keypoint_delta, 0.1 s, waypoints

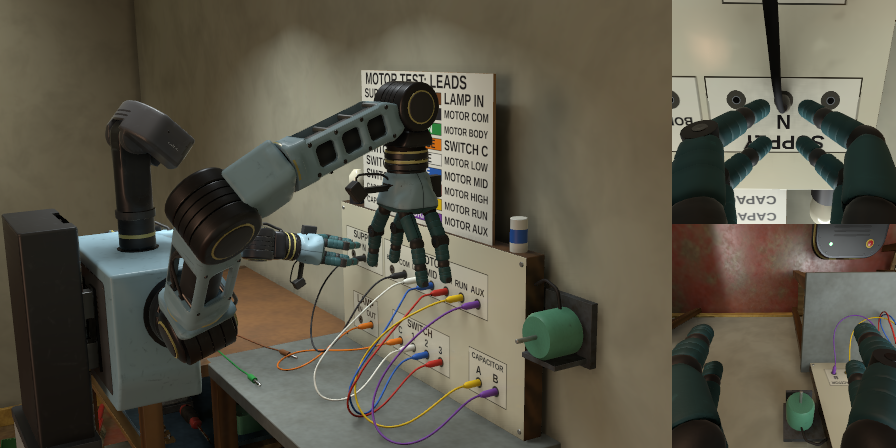R 90 307 1183, 0 100 0, -46 0 89, 112, tips 19 -66 131, 19 66 131, -19 66 131, -19 -66 131. L 15 456 1890, 87 21 45, -46 0 89, 22, tips 19 19 131, 19 -19 131, -19 -19 131, -19 19 131. Base. Camera 691, -1 20 98, 100 3 0

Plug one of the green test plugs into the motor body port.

R501501501i500500500m500500500r500500500 L466466488500530485493530492t500500500i500499500m500500500r500500500 B500500499
